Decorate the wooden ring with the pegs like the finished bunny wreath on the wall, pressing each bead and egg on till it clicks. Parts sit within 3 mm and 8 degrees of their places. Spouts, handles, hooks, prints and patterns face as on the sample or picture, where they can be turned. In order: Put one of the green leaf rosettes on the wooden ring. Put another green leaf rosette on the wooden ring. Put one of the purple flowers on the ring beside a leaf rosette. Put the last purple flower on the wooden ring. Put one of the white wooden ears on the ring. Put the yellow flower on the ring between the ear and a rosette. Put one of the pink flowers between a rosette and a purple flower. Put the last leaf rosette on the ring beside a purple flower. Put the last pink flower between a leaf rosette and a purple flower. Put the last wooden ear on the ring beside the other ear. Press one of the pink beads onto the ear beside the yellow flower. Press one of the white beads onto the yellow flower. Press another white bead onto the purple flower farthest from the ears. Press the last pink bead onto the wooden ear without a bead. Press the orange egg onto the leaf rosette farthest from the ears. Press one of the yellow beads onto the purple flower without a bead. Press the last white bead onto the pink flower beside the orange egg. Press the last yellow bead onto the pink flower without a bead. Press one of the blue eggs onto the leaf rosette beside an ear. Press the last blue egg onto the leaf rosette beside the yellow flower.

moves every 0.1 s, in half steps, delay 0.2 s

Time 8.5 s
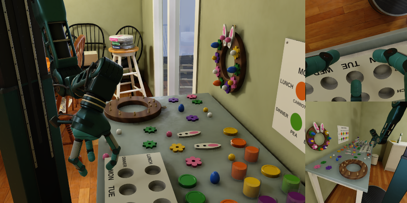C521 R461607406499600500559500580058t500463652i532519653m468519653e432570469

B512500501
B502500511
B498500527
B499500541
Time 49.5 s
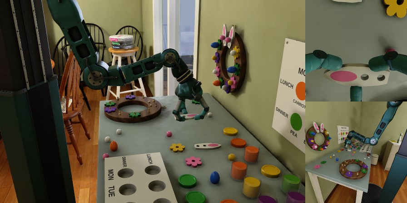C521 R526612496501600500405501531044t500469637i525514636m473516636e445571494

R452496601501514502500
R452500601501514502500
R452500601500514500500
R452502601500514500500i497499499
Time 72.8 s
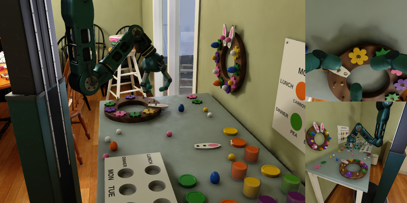C521 R498599528500600500400500502046t500469637i527515637m473515637e441575488

B506501513
B501500512
B499500525
B500500545
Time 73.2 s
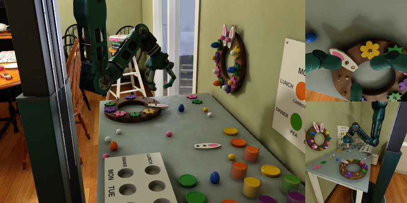C521 R500599534499600500400499494046t500469637i527515637m473515637e445575489

B500500559
B500500567
B500500569
B500500567
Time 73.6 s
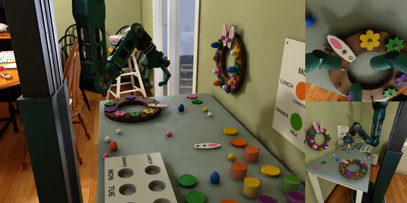C521 R494599543500600500402500480046t500469637i527515637m473515637e445575492

B500500559
B500500546
B500500529
B500500512
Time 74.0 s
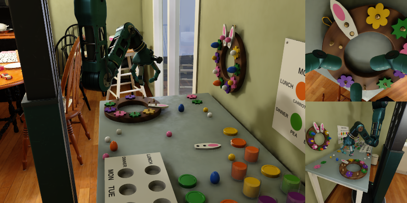C521 R483599554500600500407500463046t500469637i527515637m473515637e445575495

R502500499
hold
hold
hold
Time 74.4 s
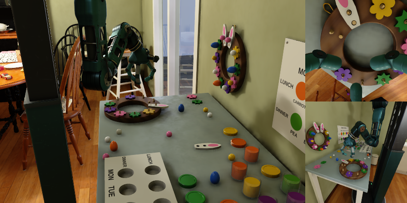C521 R481599556500600500409500459046t500469637i527515637m473515637e445575495

hold
R500502500
R500512500e500512500
R500528500e500528500
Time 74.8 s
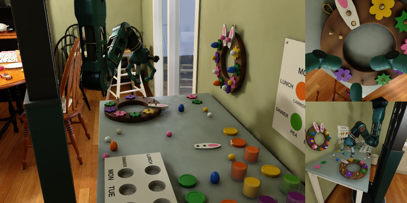C521 R481599556500600500409500460046t500469637i527515637m473515637e445575495

R500542500e499540498
R500550500e499542496
R500548500e498542497
R500538500e501542502
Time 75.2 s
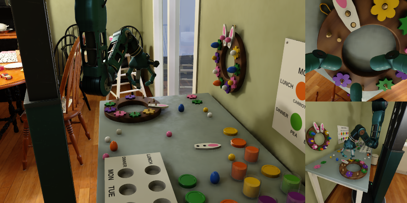C521 R481607556500600500409500460046t500469637i527515637m473515637e445582494

R500520500e502534506
hold
hold
hold
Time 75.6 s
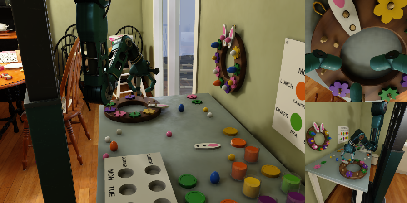C521 R481612556500600500409500460046t500469637i527515637m473515637e445588495

hold
R532502506500520500500t500499500i502501500m498501500
R566502516500540500500t500498502i503502502m497501502
R594502523500556500500
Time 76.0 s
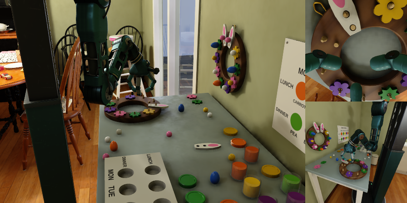C521 R483612556500600500407500464046t500469637i527515637m473516637e446588496

R604502528500564500500
R610502529499568498500
R610502526499568498500
R609502524499568498500
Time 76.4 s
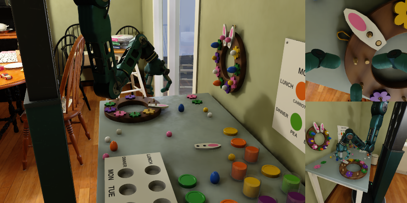C521 R504613561499600501400499507051t500467639i529517638m471517639e456587513

R610502526499568498500
R609502527499568498500
R607506528499566498500
R603512526499564498500
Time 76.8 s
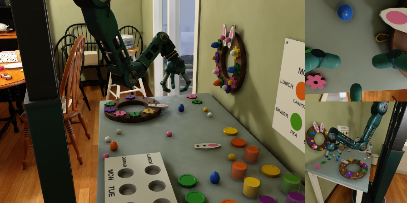C521 R527613567499600500415499553051t500467639i529517638m471517639e472579529

R596516524500562500500
R577526518502554499500
R555538512500546497500
R529536506499530498500
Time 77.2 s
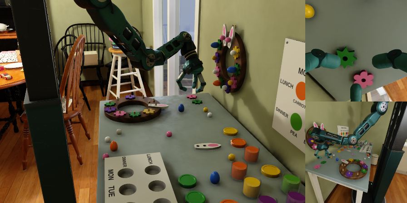C521 R547617572499600500446499584051t500467639i529517638m471517639e490564541

hold
R500504500
hold
hold
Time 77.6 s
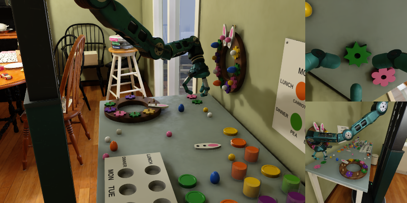C521 R550621573500600500457500590051t500467639i529517638m471517639e495558544

R499516498
R499536498500502500500
R499548498
R500544500
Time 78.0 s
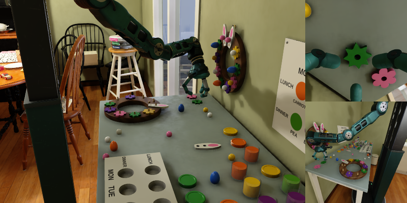C521 R550625572500600500458500591051t500467639i529517638m471517639e495558544

R500534500
R500526500
R500514500
R500506500
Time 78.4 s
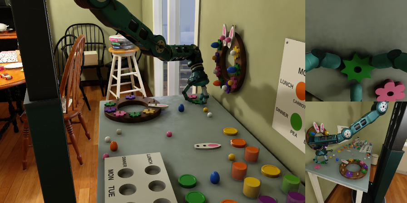C521 R550632572500600500458500591051t500467639i529517638m471517638e497555545

Rt500499500
hold
Rt500500499i499499499m501500499
Rt500505498i495497498m504498498
hold
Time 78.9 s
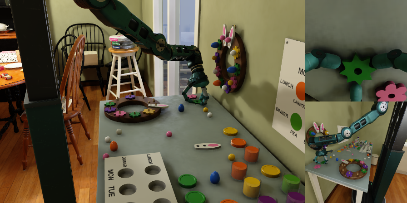C521 R550632572500600500458500591051t500467638i529517638m471517638e497554546

Rm504498499
Rt500498501i499500500m504497500
Ri498499499m502499499
Rt500500501i495497498m504498498
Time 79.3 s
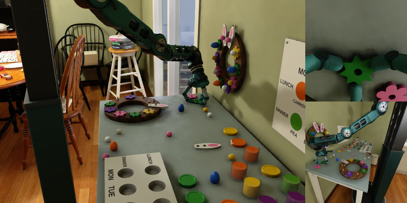C521 R550633572500600500458500591043t500471637i526515636m475515636e497554546

Rt500501500
Rt500503498i493496498m505497498
hold
hold
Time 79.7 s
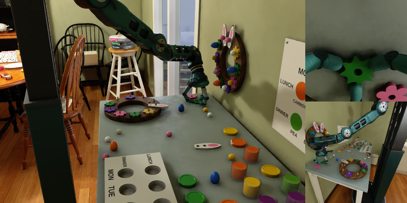C521 R550633572500600500458500591042t500470637i526515636m475514636e497554546

R500478500
R498452501500498500500
R490426503500492500500i493496497
R474412502500484500500m506497498
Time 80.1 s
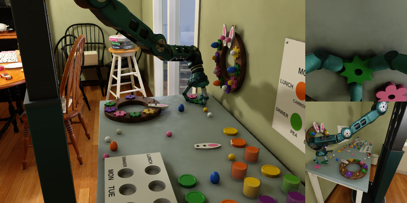C521 R550630572500600500458500591041t500471636i526515637m476514636e495557544

R446416504500470500500t500501500
R421430508500456500500
R401456510500446500500
R391478510500444500500
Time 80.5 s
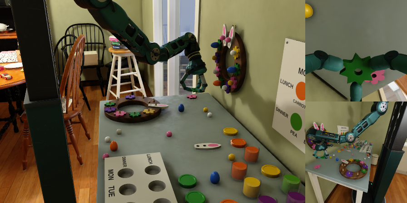C521 R543613573500600500444500583041t500471636i526515637m476514637e485567540

R384494510498444501500
R385498512498444501500m506497497
R387500511498444501500m506497497
R387502511501444502500m506497497
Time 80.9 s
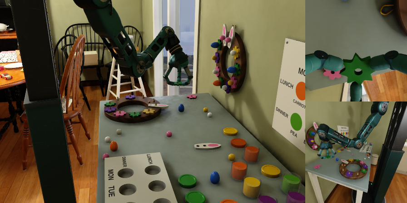C521 R520609575501600500417500555041t500471636i526515637m476514637e469578534

R387506511501444502500i492496496m506497497
R389510511500446503500i492496496m506497497
R408520510498454501500i492496496m506498497
R431528508500462500500i492496496
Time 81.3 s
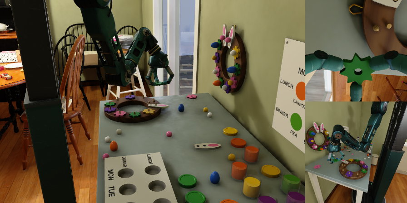C521 R497609577500600500402500518041t500471636i526515637m476514637e456584525

R461524504501476502500i492496496m506498497
Ri492497496m506498497
Ri492497496
Ri492497496m506498496
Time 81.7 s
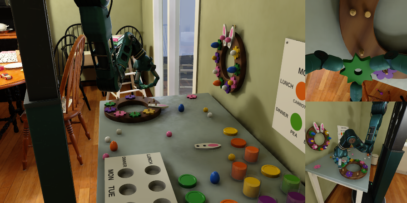C521 R484614579500600500400500495041t500471636i526515637m476514637e452585520

R500502500i492497496m506498496
R498520494500498500500i492497496m506498497
R497542485i492497496m506498497
R499548486i492497496m506498497
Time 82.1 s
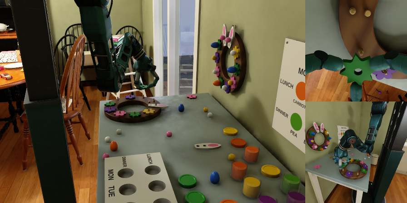C521 R484614579500600500400500495041t500471636i526515637m476514636e452586519

R500542493i492497496m506498497
R502534499i492497496m506498497
R500530500i492497496m506498497
R500520500i492497496m506498497
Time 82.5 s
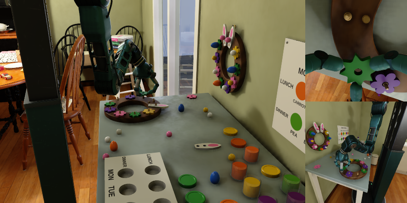C521 R484623576500600500400500494041t500471636i526515637m476514636e451587514

Ri492497496m506498497
Ri492497496m506498497
Ri492497496m506498497
Ri493497497m505498498
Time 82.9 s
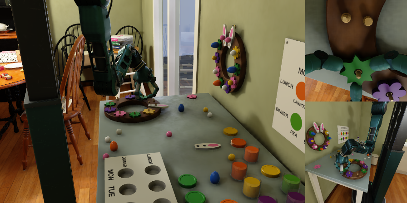C521 R484627576500600500400500494041t500471636i526515637m476514636e451587514

Rt500501500i497499499m502499499
Rt500499500i500500501m499500500
Ri501501500
Rt500497500i502501500m498501500
Rt500497501i503502501m498501500
Rm498501500
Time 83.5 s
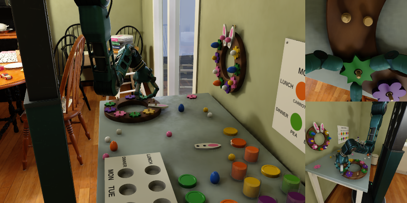C521 R484627576500600500400500494044t500470636i527515637m475515636e451587514

hold
Ri503501502
R500492500
R501482502
R515462504500502500500i501500500m499501501
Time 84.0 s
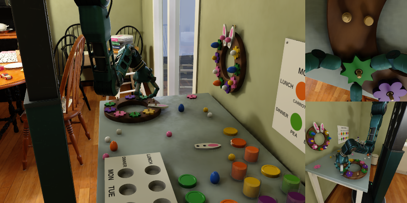C521 R484626576500600500400500494048t500468637i529517638m473516637e451587514

R533444508500506500500i499500499
R561446515500512500500
R584464520500516500500
R600482522498520501500
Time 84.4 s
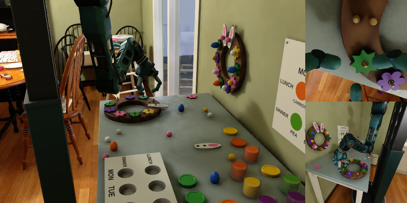C521 R490617578500600501400500498049t500467637i529517638m472516637e454585520

R604492524500522500500
R605498525499522498500
R604500524500522497500
R604500524500520497500
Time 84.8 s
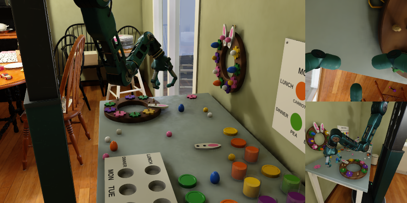C521 R511614583499600500401499513049t500467637i529517637m472516637e465580531

R604502524502520499500
R602506525500522500500
R599514524502522499500
R580526518500518497500
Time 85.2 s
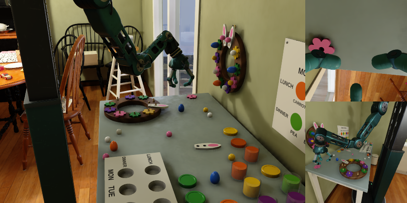C521 R533615588499600500404499528049t500467637i529517637m472516637e478570541

R553536511500514497500
R525528507500508497500
hold
hold
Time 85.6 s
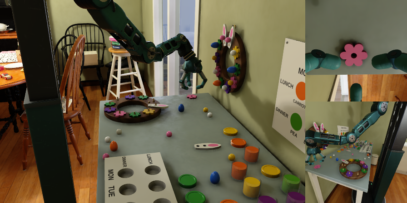C521 R545621591500600500407500538049t500467637i529517637m472516637e487561547

R500500500500500500500
hold
R500500500
hold
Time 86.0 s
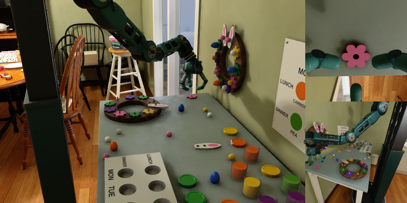C521 R546621591500600500408500538049t500467637i529517637m472516637e487561547

R499502498
R499516498
R499538498
R500546500
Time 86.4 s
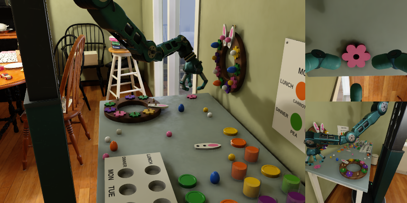C521 R545622591500600500408500538049t500467637i529517637m472516637e487561547

R500544500
R500534500
R500526500
R500512500
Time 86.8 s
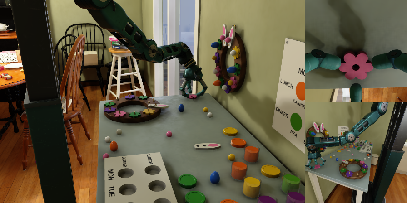C521 R545631591500600500408500538049t500467637i529517637m472516637e488560548

R500504500
hold
hold
Rt500504499i496498499m503498499
Rm504498499
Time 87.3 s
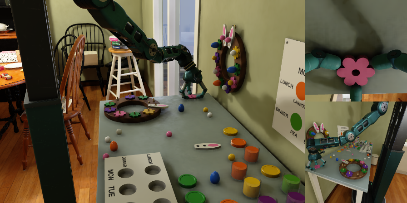C521 R545632591500600500408500538049t500467637i529516637m472516637e488560548

Ri496498500
Rt500502500i496498500m504498500
Rt500506500i496498500m504498500
Rt500501500i499500500m500500501
Rt500502499i498499499m502499499
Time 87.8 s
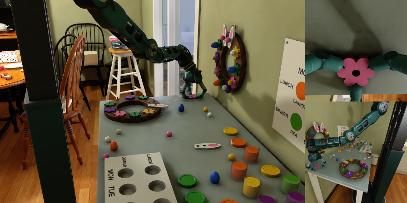C521 R545633591500600500408500538039t500472636i524514636m476514636e488560548

Rt500503498i496498497m504498497
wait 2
R500480500i496498498
R497456500500498500500
R489428498500496500500
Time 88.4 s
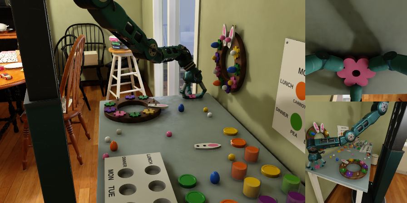C521 R545630591500600500408500538039t500472636i524514636m476514636e488560548

R476412495500490500500
R453412490500480500500
R428428486500470500500
R407456481498464501500
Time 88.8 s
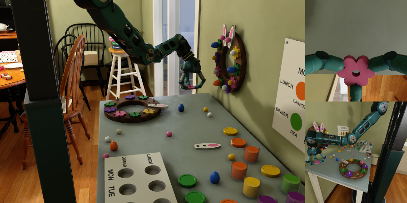C521 R541615590501600500405500531039t500472636i524514636m476514636e483566544

R398478478498462501500
R392492477500462503500
R391498476500462503500
R391502476498462501500
